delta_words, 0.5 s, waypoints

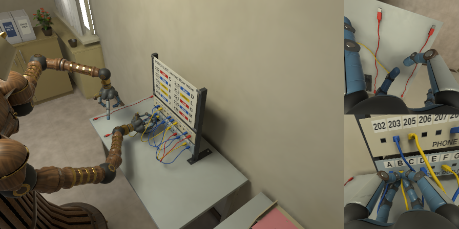R -112 1164 1301, 83 3 55, 32 79 -52, 2, tips 0 -10 178, 11 0 178, 0 11 178, -12 0 179. L -436 1122 1375, 0 100 -1, -100 0 -8, 21, tips 0 20 162, 144 0 159, 0 -21 163, -146 0 157. Base. Camera 2049, 1 65 76, 100 -2 0

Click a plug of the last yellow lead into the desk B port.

R right 9 away 6 tipaway 0 close 2t500512493i479500486m500479487r521500486 L down 1 close 1t500500500i502500498m500500500r500500500 B500500500
